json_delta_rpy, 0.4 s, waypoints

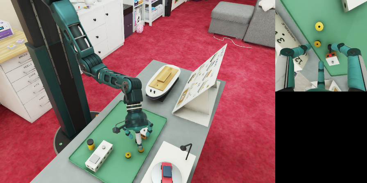R 617 -66 846, 16 2 -99, -69 71 -9, 66, tips 0 -41 153, 36 21 152, -36 21 153. Base. Camera 902 -424 1516, -48 58 -66, 76 65 1

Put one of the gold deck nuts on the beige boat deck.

{"arm": {"position": {"x": 19.1, "y": -12.8, "z": -18.7}, "rotation": {"roll": -1.3, "pitch": 8.9, "yaw": -2.6}, "grip": 0.44, "thumb": {"thumb_x": 0.0, "thumb_y": -0.4, "thumb_z": -0.8}, "index": {"index_x": -0.7, "index_y": -0.6, "index_z": -0.5}, "middle": {"middle_x": -0.3, "middle_y": 0.0, "middle_z": -0.9}}, "base": {"forward": -0.1, "left": 0.0, "turn_left": 0.0}}
